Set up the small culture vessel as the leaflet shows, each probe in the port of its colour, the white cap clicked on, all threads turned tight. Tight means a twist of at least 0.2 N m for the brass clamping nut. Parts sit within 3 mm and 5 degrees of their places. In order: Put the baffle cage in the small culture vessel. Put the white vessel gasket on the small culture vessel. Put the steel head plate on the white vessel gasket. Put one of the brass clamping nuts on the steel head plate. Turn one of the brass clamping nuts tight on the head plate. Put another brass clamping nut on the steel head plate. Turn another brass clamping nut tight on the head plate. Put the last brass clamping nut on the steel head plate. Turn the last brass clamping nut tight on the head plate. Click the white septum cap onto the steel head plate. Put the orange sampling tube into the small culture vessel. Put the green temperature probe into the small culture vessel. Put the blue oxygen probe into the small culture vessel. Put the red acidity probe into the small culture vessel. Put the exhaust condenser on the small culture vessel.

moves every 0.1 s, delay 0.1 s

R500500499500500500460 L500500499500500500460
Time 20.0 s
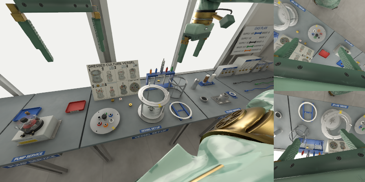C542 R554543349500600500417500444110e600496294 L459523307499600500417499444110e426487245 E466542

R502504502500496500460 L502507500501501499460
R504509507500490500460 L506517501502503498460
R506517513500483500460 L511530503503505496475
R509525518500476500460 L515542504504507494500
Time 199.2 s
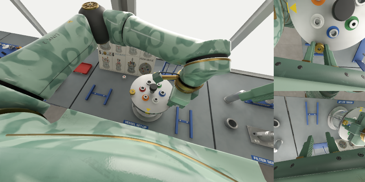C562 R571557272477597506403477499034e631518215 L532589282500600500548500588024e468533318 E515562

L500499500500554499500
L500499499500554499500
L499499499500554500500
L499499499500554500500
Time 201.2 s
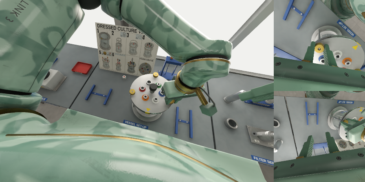C562 R571557272477597506403477499034e631518216 L532589282500600500400500495024e470510313 E515562

L499498502501554500500
L499497502501553499500
L500497502500553499500
L500497502500554499500
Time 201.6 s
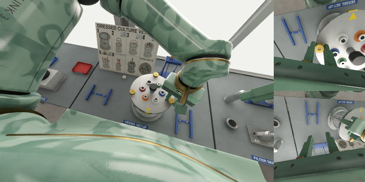C562 R571557272477597506403477499034e631518215 L532589282500600499436500577024e470508312 E515562

L500497501501554499500
L500497501501541499500
L500497501500519500500
L500497501500505500500
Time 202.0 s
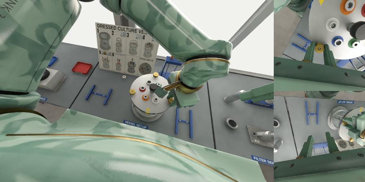C562 R571557272477597506403477499034e631518215 L532589282500600500489500599024e470507311 E515562

hold
hold
L500497501500499500510
hold
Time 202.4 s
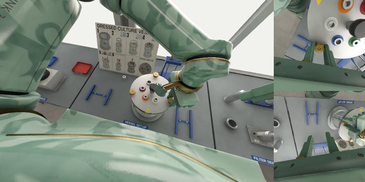C562 R571557272477597506403477499034e631518215 L532589282499600500490500600024e471507311 E515562

hold
hold
L500500499500487500500
L500500499500465500500
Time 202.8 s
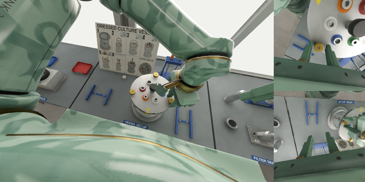C562 R571557272477597506403477499034e631518215 L532588282500600500487500599034e470507311 E515562

L500500500500451500500
L499500500500447500500
L499500499500446500500e499507503
L500500499500446501500
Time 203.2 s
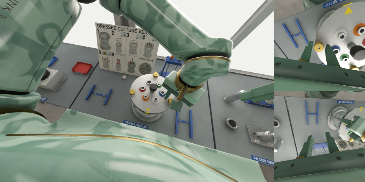C562 R571557272477597506403477499034e631518215 L532589282500600500424500565034e470508312 E515562

L500500500500446501500
L500500500501446500500
L500499500501446500500
L499499499500446500500
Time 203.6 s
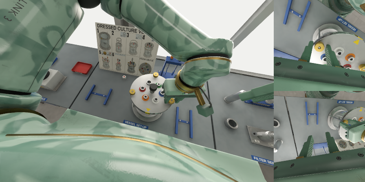C562 R571557272477597506403477499034e631518215 L532589282500600500401500487034e470510313 E515562

L499500499500446500500
L500500500500446500500e498509504
L500500500500447500500
L500500500500447500500
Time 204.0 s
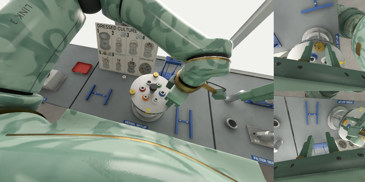C562 R571557272477597506403477499034e631518215 L532589282500600500443500418034e469513314 E515562

L499500499500446501500
L500499500501446501500
L500499500501446500500
L499500499500446500500e499512503
